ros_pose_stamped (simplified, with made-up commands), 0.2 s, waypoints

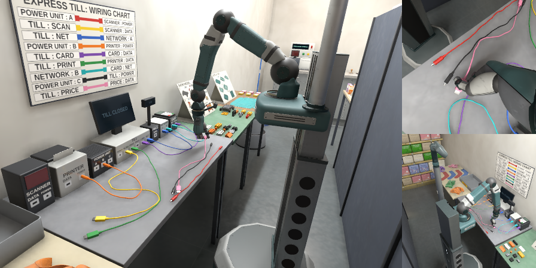R 424 -84 848, -4 -60 -80, -2 80 -60, 0, tips 50 49 114, 20 46 119, 5 37 70. Base. Camera 107 1126 1343, 24 -90 -36, -96 -28 5
pose: {position: {x: 0.4242, y: -0.0840, z: 0.8482}, orientation: {x: 0.003, y: -0.949, z: 0.315, w: 0.023}}
gripper: {position: 0.0000}
thumb: {thumb_x: 0.0501, thumb_y: 0.0493, thumb_z: 0.1145}
index: {index_x: 0.0201, index_y: 0.0457, index_z: 0.1191}
middle: {middle_x: 0.0055, middle_y: 0.0366, middle_z: 0.0704}
base: {forward: 0.0000, left: 0.0000, turn_left: 0.000}

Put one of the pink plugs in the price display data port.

pose: {position: {x: 0.4109, y: -0.0913, z: 0.8361}, orientation: {x: -0.011, y: -0.949, z: 0.314, w: 0.037}}
thumb: {thumb_x: 0.0475, thumb_y: 0.0487, thumb_z: 0.1152}
index: {index_x: 0.0200, index_y: 0.0452, index_z: 0.1190}
middle: {middle_x: 0.0052, middle_y: 0.0367, middle_z: 0.0703}
